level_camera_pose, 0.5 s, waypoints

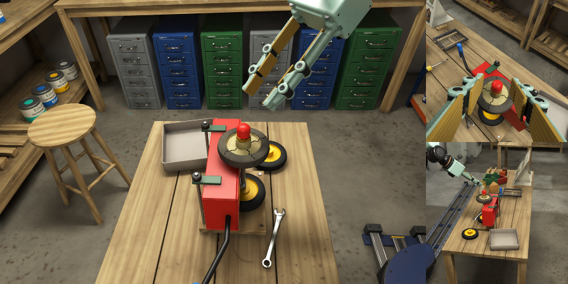R 82 344 511, -62 67 -40, -54 1 84, 54. Base. Camera 1453, -4 69 73, 100 7 0
R520586378438567460446501584054 B500500500

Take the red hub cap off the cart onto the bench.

R510602372438567460446500584054
